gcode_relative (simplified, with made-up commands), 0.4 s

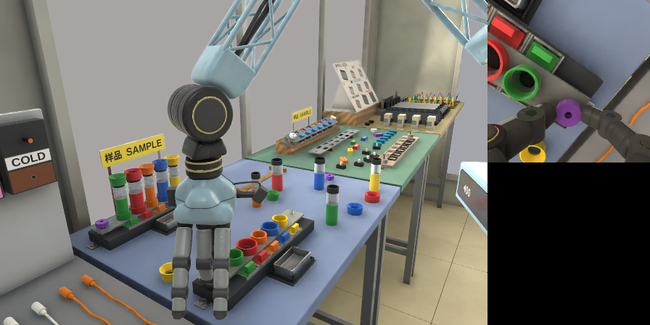R 631 155 62, 0 0 -100, -18 98 0, 23, tips 0 -25 175, 30 111 168, 0 22 177, -30 115 164. Base. Camera 428 648 426, 25 -92 -31, -97 -25 -4

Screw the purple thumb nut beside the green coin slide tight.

G91 G1 X-0.7 Y-0.1 Z-0.3 A0.1 B0.0 C-43.6 S8.8
M100 (index) 0.0 -7.2 4.4
M100 (ring) 0.0 -8.8 5.7
